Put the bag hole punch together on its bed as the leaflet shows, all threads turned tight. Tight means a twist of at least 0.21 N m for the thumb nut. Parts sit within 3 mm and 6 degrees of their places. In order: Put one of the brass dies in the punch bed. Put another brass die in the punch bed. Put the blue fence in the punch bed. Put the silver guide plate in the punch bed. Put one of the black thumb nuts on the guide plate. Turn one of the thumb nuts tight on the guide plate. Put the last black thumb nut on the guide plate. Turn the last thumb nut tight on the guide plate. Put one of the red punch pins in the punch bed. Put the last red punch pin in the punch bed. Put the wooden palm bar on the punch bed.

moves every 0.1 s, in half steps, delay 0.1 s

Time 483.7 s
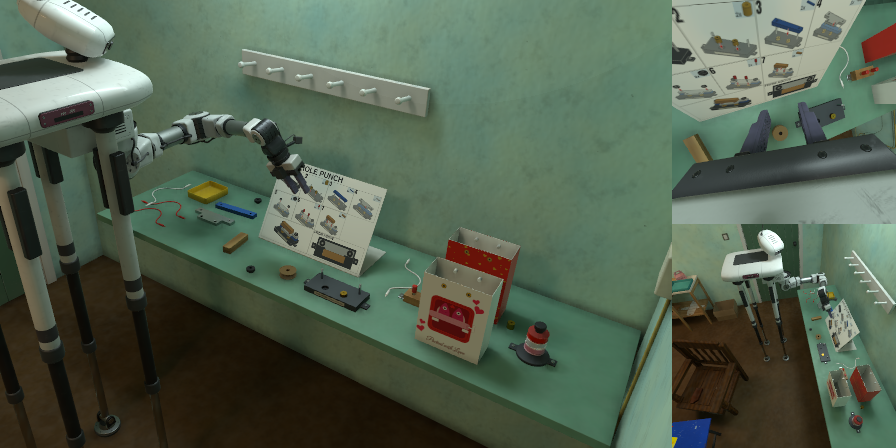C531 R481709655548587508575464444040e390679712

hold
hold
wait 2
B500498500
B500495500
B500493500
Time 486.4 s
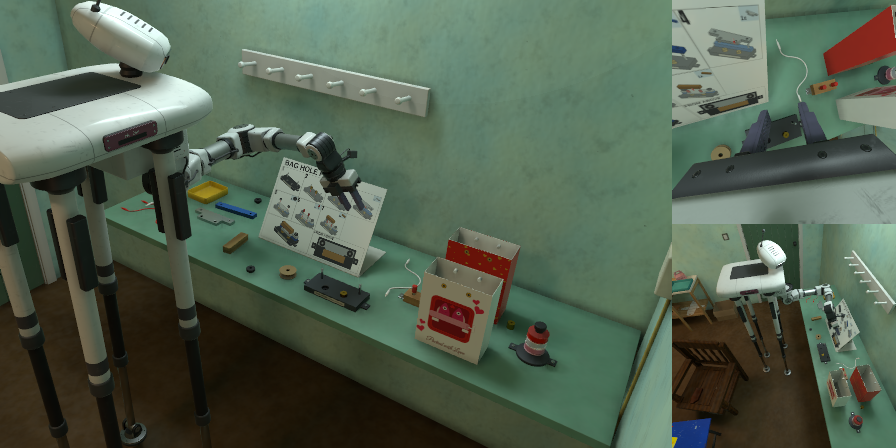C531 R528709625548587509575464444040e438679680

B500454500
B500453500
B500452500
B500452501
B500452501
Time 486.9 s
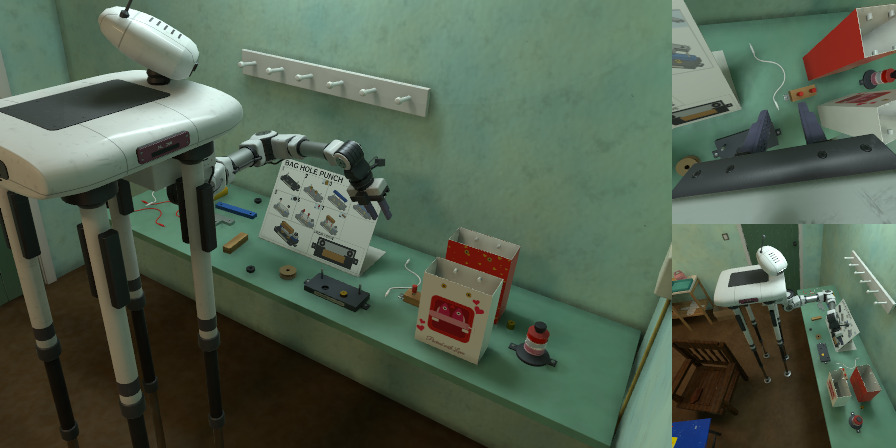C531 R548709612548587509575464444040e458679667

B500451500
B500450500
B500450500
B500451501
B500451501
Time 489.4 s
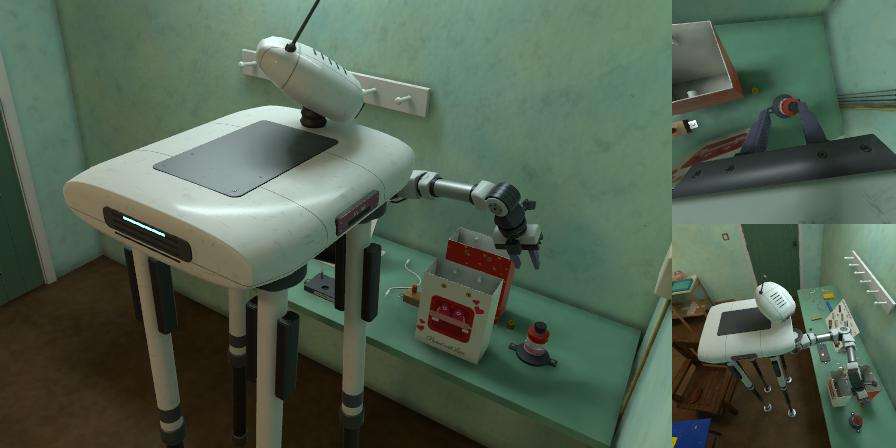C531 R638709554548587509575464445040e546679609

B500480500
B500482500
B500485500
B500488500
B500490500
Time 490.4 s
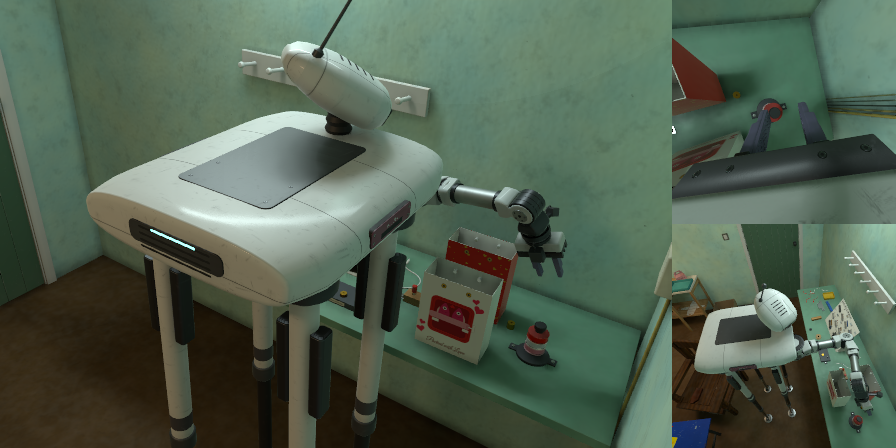C531 R647709548548587509575464445040e556679603

R500502500
R498506501499498506500
R495514505497496514500
R494528509494490523500
R491542512495482530500
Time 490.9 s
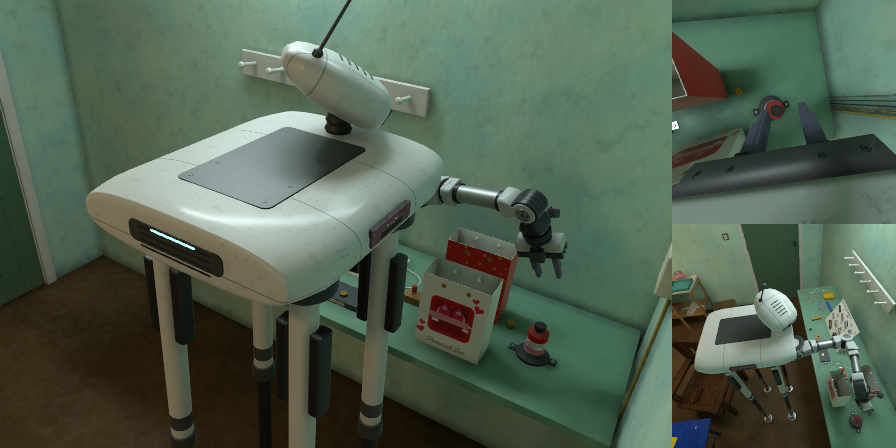C531 R646712549540591509580470448040e557679603

R490562518498472533500
R490578526503464531500
R492592535510458525500
R492598543516456518500
R492602552518458512500
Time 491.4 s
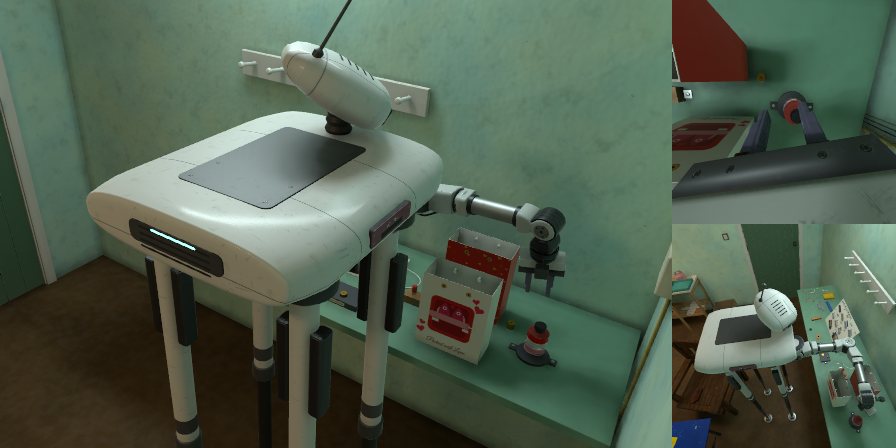C531 R644732556513597521597493476040e565683598

R490602559519460509500
R490594561517466506500
R490582557516474504500
R492572541510484502500
R494562523506492501500
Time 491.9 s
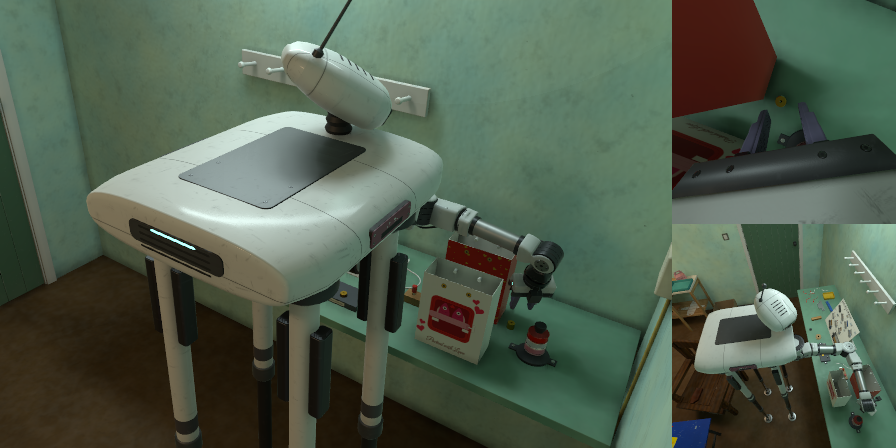C531 R642757570499594535600500503040e565691596

R498546508
R500530502
R500516500
R500508500
hold
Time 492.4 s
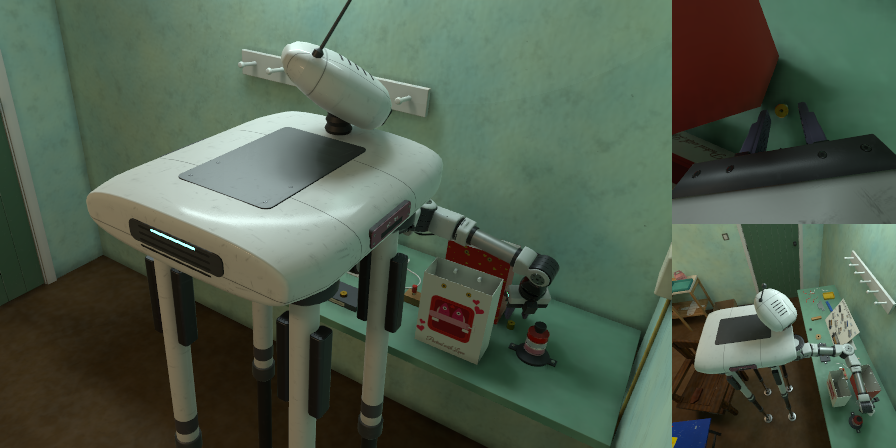C531 R642763571499593536600500504040e565694596

hold
hold
R493514504500500500496
R488530507
R490538506
R496532501
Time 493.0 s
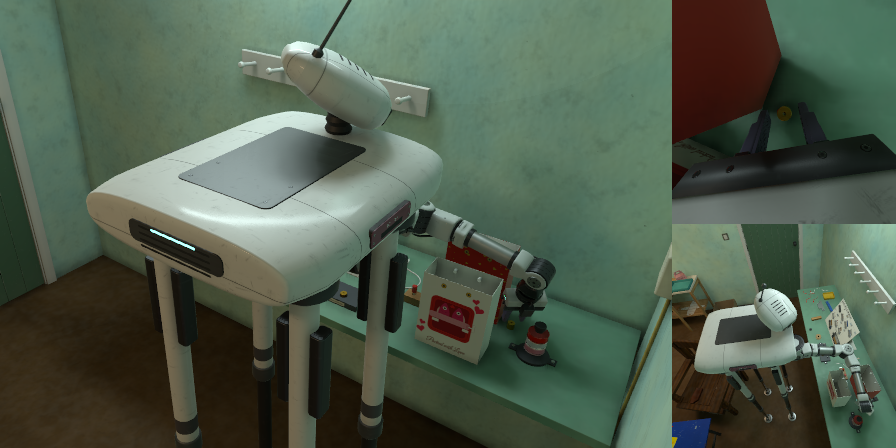C531 R640769572499593536600500504036e564697596

R500518500
R500508500
hold
R500500500500500500464
hold
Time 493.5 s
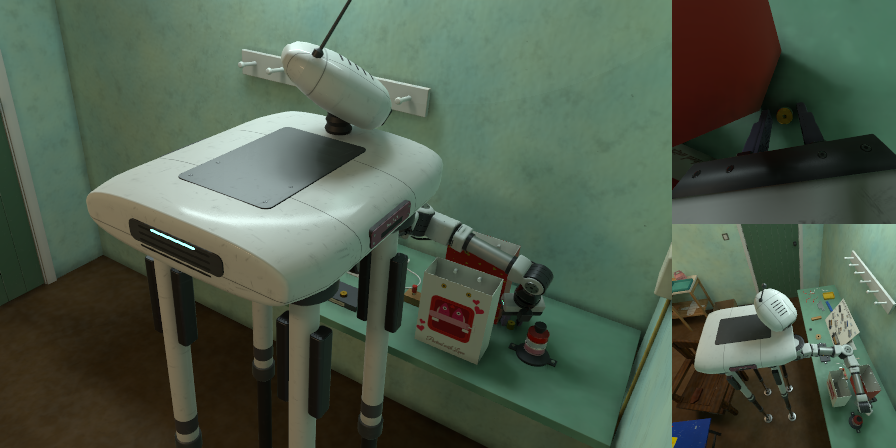C531 R640770572499593536600500504021e564698596

hold
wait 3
R500484500
R500466498500502500500
R504442493503504497500
R508424483503508495500
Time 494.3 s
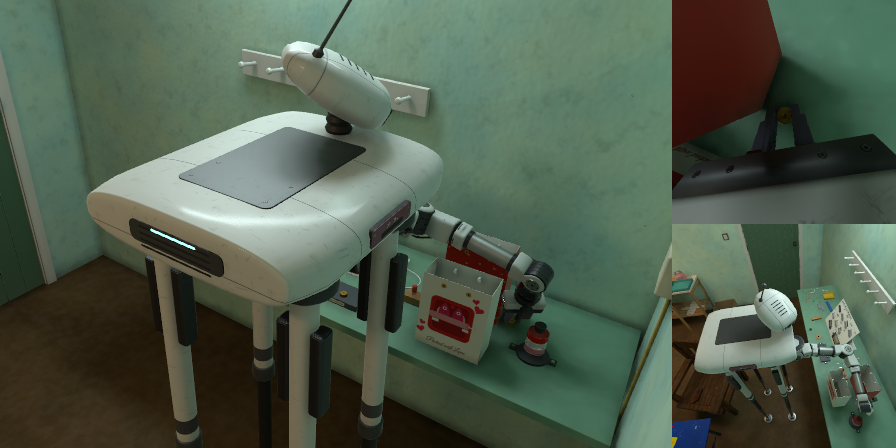C531 R640766572499593536600500503021e564695597

R516406467506514491500
R522396450507520489500
R527394437503528486500e521456491
R526398432499532487500
R514404440491538486500
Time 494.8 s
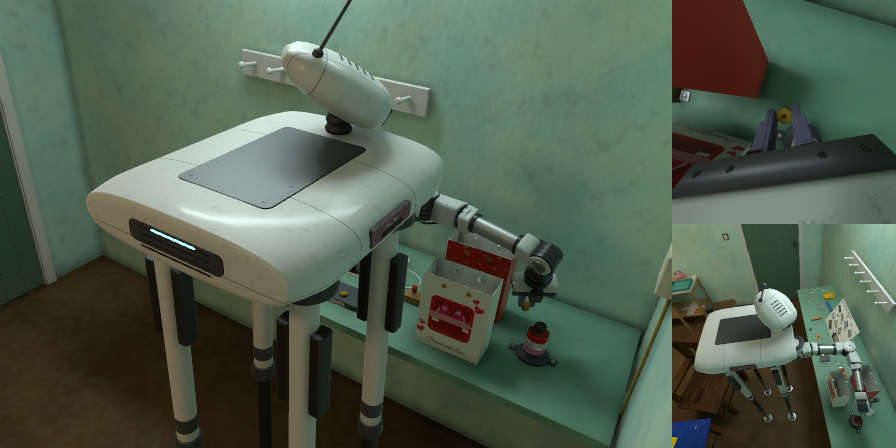C531 R645741561515591538598490485021e567683596

R500406455485540486500
R485406476480542487500
R474408490482542490500
R468416495488540489500
R469424491495536488500
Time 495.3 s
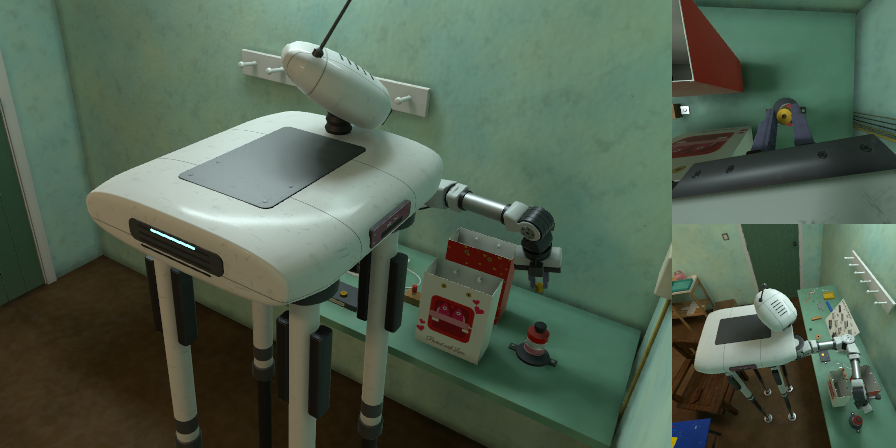C531 R643717552536592518585476454021e555677604

R477438486500530490500
R481452483504524491500
R489466487504516493500
R492476490503510495500
hold
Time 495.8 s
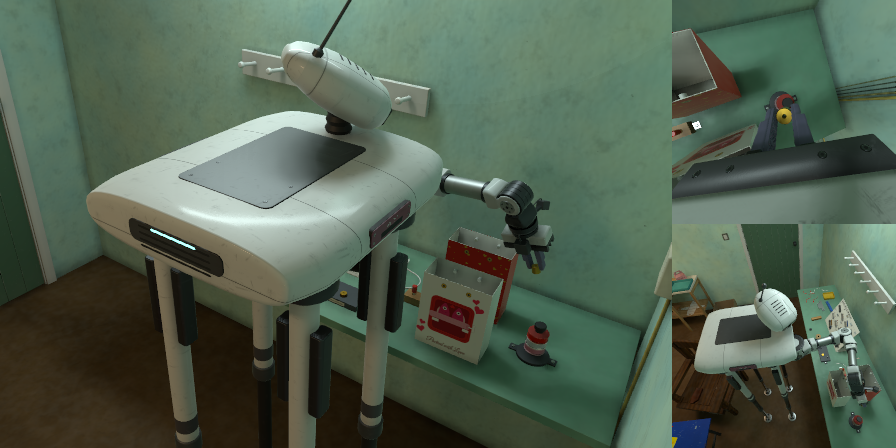C531 R637704549546588510571470436021e549673606

hold
R500500500500500500500
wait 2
B500501500
B500504500
B500508500
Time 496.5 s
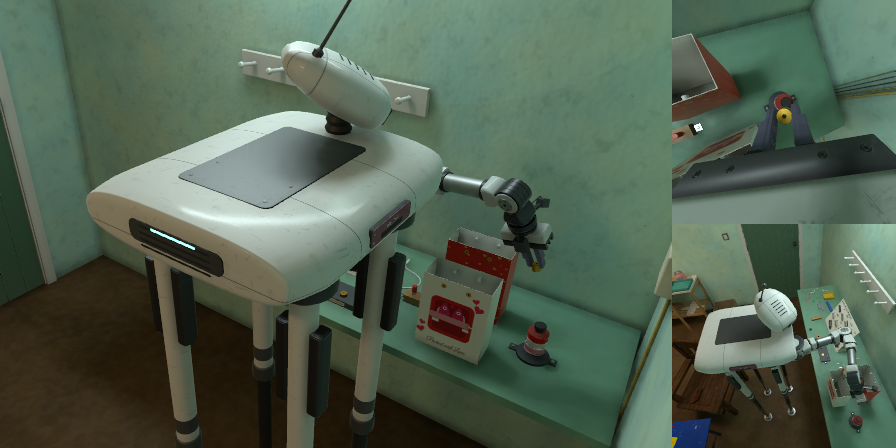C531 R637703549547588510570470435021e548673607

B500511500
B500514500
B500517500
B500520500
B500523500
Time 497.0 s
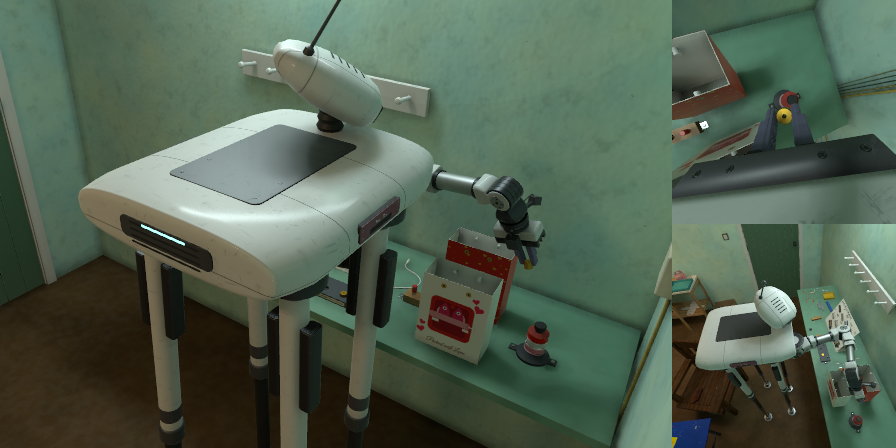C531 R630703553547588510570470435021e542673611

B500526501
B500529501
B500531500
B500533500
B500535500
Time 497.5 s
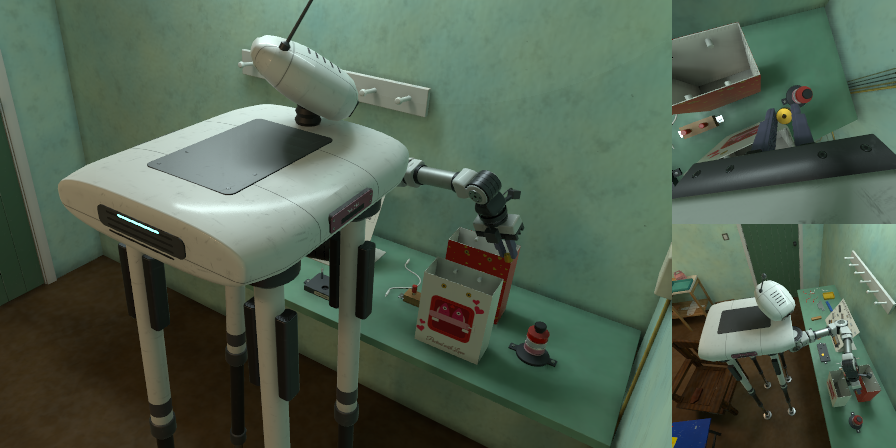C531 R619703560547588510570470435021e529673619

B500538501
B500540500
B500542500
B499543500
B499544501
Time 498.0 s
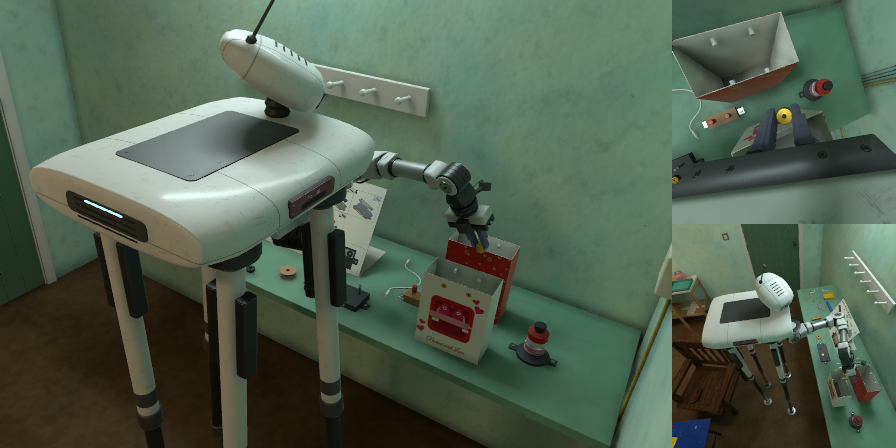C531 R602703571547588510570470435021e512673630

B500545501
B500547500
B500548500
B500548500
B500548501
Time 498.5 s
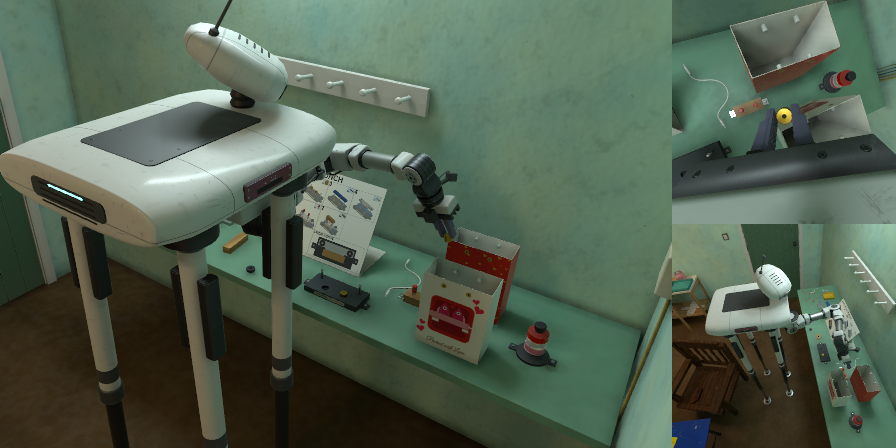C531 R580703585547588510570470435021e491673643

B500548501
B500548501
B500548500
B500548500
B500547500
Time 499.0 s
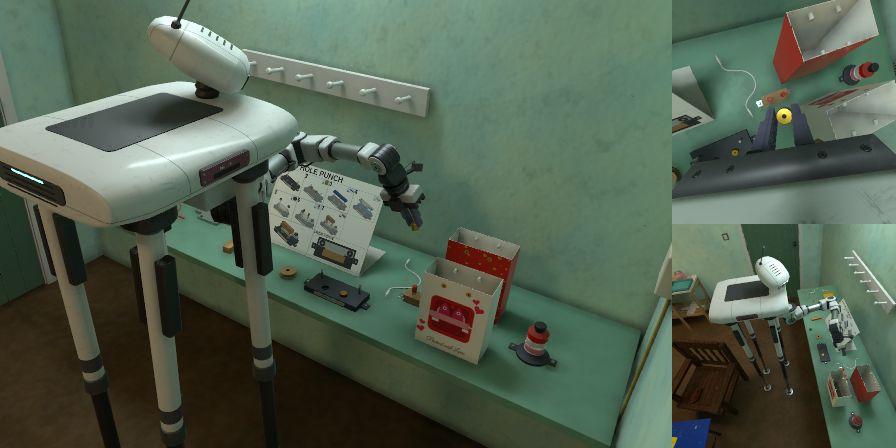C531 R559703599547588510570470436021e470673656

B500546501
B499544501
B499543500
B500542500
B500540500
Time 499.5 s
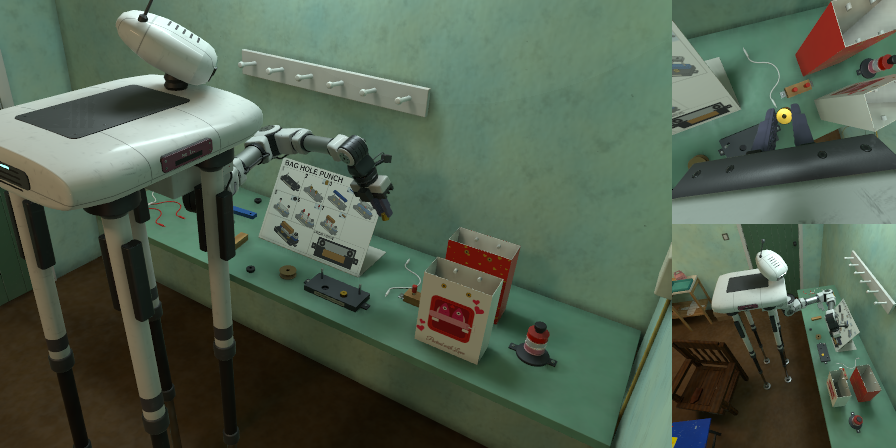C531 R541703610547588510570470436021e451673669

B500538501
B500536500
B500533500
B500531500
B500528501
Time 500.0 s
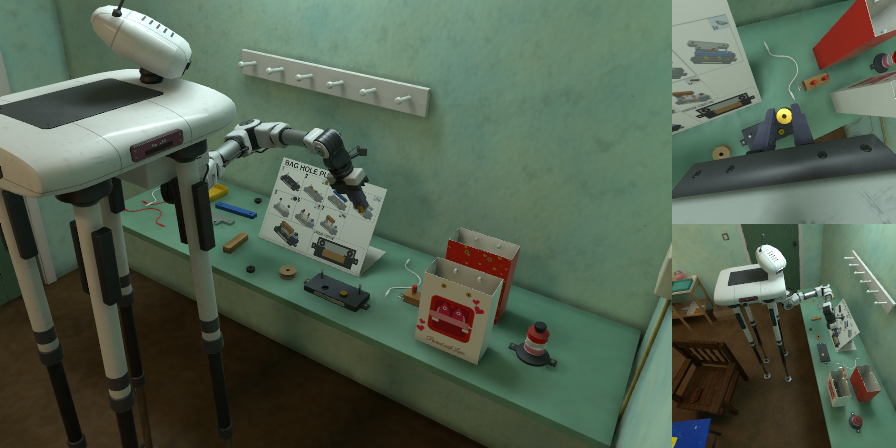C531 R524703621547588510570470436021e436673678

B500526500
B500523500
B500520500
B500517500
B500514500
